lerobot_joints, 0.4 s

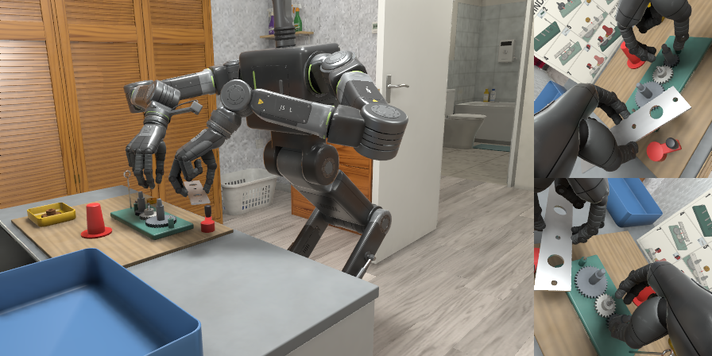R joints 85 24 -85 102 -127 67 -129, 512 20 110, 0 0 -100, 85 52 0, 30, tips 14 25 124, 23 69 125, 6 69 125, -10 41 63, -22 40 57. L joints 62 51 -56 117 55 -72 31, 487 166 111, 0 0 -100, -88 47 0, 32, tips 16 -24 124, 23 -71 125, 7 -71 125, -10 -43 56, -22 -42 51. Torso joints 229. Base. Camera 996 966 361, -65 -72 -24, -74 68 -3
{"right_j1.pos": 85.2, "right_j2.pos": 24.3, "right_j3.pos": -85.1, "right_j4.pos": 102.0, "right_j5.pos": -127.4, "right_j6.pos": 67.1, "right_j7.pos": -129.0, "right_grip.pos": 31, "right_thumb_x.pos": 14.2, "right_thumb_y.pos": 24.6, "right_thumb_z.pos": 123.7, "right_index_x.pos": 23.4, "right_index_y.pos": 69.4, "right_index_z.pos": 125.1, "right_middle_x.pos": 5.9, "right_middle_y.pos": 69.1, "right_middle_z.pos": 125.0, "right_ring_x.pos": -9.9, "right_ring_y.pos": 40.6, "right_ring_z.pos": 62.8, "right_little_x.pos": -21.6, "right_little_y.pos": 39.6, "right_little_z.pos": 56.6, "left_j1.pos": 61.9, "left_j2.pos": 50.9, "left_j3.pos": -56.4, "left_j4.pos": 117.3, "left_j5.pos": 55.2, "left_j6.pos": -72.1, "left_j7.pos": 30.8, "left_grip.pos": 33, "left_thumb_x.pos": 15.7, "left_thumb_y.pos": -23.9, "left_thumb_z.pos": 123.8, "left_index_x.pos": 23.5, "left_index_y.pos": -71.0, "left_index_z.pos": 125.3, "left_middle_x.pos": 6.5, "left_middle_y.pos": -70.9, "left_middle_z.pos": 124.8, "left_ring_x.pos": -9.9, "left_ring_y.pos": -42.6, "left_ring_z.pos": 55.5, "left_little_x.pos": -21.9, "left_little_y.pos": -41.7, "left_little_z.pos": 50.7, "t1.pos": 229.4, "forward.pos": 0.0, "left.pos": 0.0, "turn_left.pos": 0.0}

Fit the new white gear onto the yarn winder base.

{"right_j1.pos": 83.5, "right_j2.pos": 35.2, "right_j3.pos": -85.7, "right_j4.pos": 121.6, "right_j5.pos": -134.4, "right_j6.pos": 79.1, "right_j7.pos": -110.2, "right_grip.pos": 31, "right_thumb_x.pos": 14.3, "right_thumb_y.pos": 24.3, "right_thumb_z.pos": 123.8, "right_index_x.pos": 23.4, "right_index_y.pos": 69.3, "right_index_z.pos": 125.1, "right_middle_x.pos": 6.7, "right_middle_y.pos": 69.0, "right_middle_z.pos": 125.0, "right_ring_x.pos": -9.9, "right_ring_y.pos": 40.1, "right_ring_z.pos": 65.3, "right_little_x.pos": -21.3, "right_little_y.pos": 39.7, "right_little_z.pos": 58.2, "left_j1.pos": 64.0, "left_j2.pos": 42.3, "left_j3.pos": -58.3, "left_j4.pos": 115.0, "left_j5.pos": 47.1, "left_j6.pos": -79.5, "left_j7.pos": 42.0, "left_grip.pos": 18, "left_thumb_x.pos": 17.8, "left_thumb_y.pos": -51.8, "left_thumb_z.pos": 113.9, "left_index_x.pos": 22.5, "left_index_y.pos": -56.5, "left_index_z.pos": 122.0, "left_middle_x.pos": 5.9, "left_middle_y.pos": -57.6, "left_middle_z.pos": 120.6, "left_ring_x.pos": -10.0, "left_ring_y.pos": -42.8, "left_ring_z.pos": 55.3, "left_little_x.pos": -21.4, "left_little_y.pos": -41.3, "left_little_z.pos": 51.1, "t1.pos": 229.3, "forward.pos": 0.0, "left.pos": 0.1, "turn_left.pos": 0.0}
